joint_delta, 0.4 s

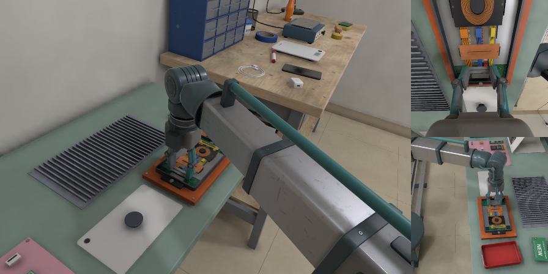R joints 26 94 123 123 0 -94 -116, 683 -311 33, 0 0 -100, -100 -1 0, 43. Torso joints 527. Camera 403 129 509, 37 -72 -58, -85 -51 10

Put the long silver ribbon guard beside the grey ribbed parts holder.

R481513513513500487571491
